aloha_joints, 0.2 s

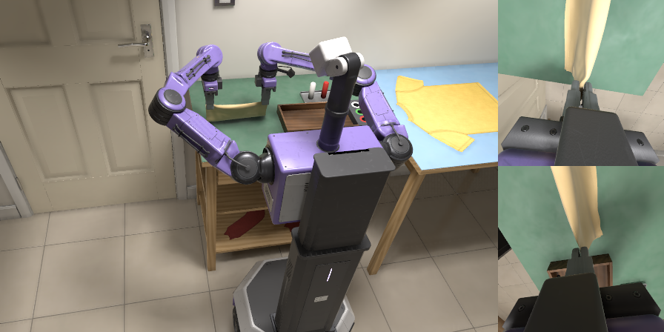R joints 111 1 83 66 -31 -113 12, 510 70 111, 0 0 -100, 100 -1 0, 2. L joints 138 51 48 97 -30 -104 -24, 512 290 110, 0 0 -100, -100 1 0, 8. Torso joints 578. Base. Camera -820 470 1087, 70 -19 -69, -20 -98 6
[2.408, 0.883, 0.840, 1.686, -0.517, -1.808, -0.419, 0.09, 1.934, 0.010, 1.452, 1.153, -0.542, -1.979, 0.218, 0.02, 0.578, 0.000, 0.000, 0.000]

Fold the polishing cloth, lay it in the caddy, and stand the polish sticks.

[2.467, 0.775, 0.861, 1.562, -0.354, -1.930, -0.390, 0.06, 2.028, 0.006, 1.461, 1.055, -0.397, -2.112, 0.215, 0.06, 0.578, 0.000, 0.000, 0.000]
